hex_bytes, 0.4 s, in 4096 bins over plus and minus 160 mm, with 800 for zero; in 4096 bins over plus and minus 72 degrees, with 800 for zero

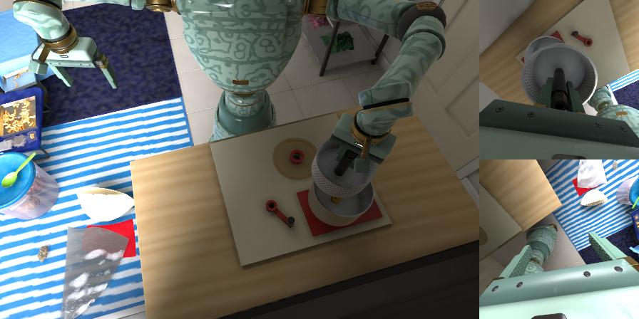R -394 565 517, 0 100 0, -100 0 8, 110. L 231 615 310, -1 100 1, -84 -1 53, 25. Base. Camera 940, -3 89 45, 100 3 0

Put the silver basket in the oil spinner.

8008008008008008000007CA6B085C8088017E2D91800800800
